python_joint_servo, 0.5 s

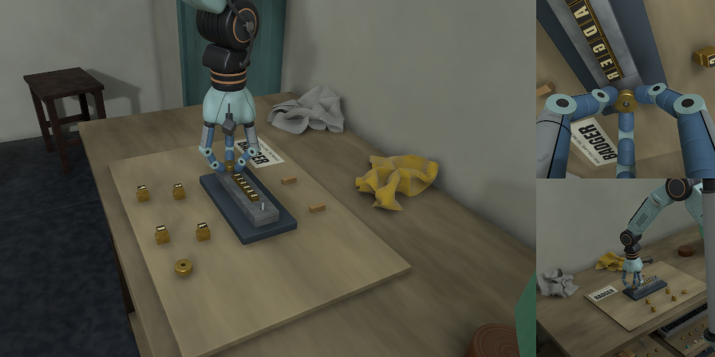R joints -25 36 98 -6 37 -106, 453 226 63, 1 0 -100, -73 69 -1, 20, tips 0 -18 146, 16 9 146, -15 9 146. Torso joints 260. Base. Camera 298 -417 449, 29 79 -53, 95 -31 5
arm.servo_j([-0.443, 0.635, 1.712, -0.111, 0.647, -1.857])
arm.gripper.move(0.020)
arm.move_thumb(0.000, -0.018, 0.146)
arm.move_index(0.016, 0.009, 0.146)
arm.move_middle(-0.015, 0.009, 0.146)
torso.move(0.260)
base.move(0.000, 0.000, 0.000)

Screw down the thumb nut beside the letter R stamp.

arm.servo_j([-0.443, 0.635, 1.709, -0.113, 0.654, -0.717])
arm.gripper.move(0.005)
arm.move_thumb(0.000, -0.012, 0.144)
arm.move_index(0.009, 0.005, 0.142)
arm.move_middle(-0.007, 0.004, 0.142)
